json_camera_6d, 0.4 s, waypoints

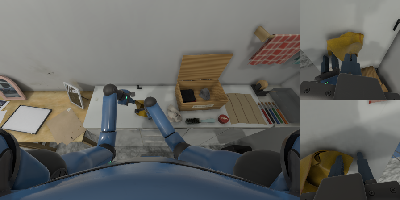R -6 123 884, -3 48 88, 37 82 -43, 32. L -125 11 820, 41 28 87, 20 -96 22, 1. Base. Head 0 58. Camera 832, 0 -53 -85
{"right": {"position": [-0.006, 0.123, 0.884], "rotation": [0.930, -0.307, 0.201, 0.366, 0.824, -0.433], "gripper": 0.032}, "left": {"position": [-0.125, 0.011, 0.820], "rotation": [-0.892, -0.082, 0.445, 0.196, -0.956, 0.217], "gripper": 0.001}, "base": [0.000, 0.000, 0.000], "head": [0.002, 1.011]}

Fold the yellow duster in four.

{"right": {"position": [-0.007, 0.127, 0.890], "rotation": [0.930, -0.311, 0.194, 0.366, 0.822, -0.436], "gripper": 0.032}, "left": {"position": [-0.125, 0.011, 0.820], "rotation": [-0.892, -0.082, 0.445, 0.196, -0.956, 0.217], "gripper": 0.003}, "base": [0.000, 0.000, 0.000], "head": [0.002, 1.011]}
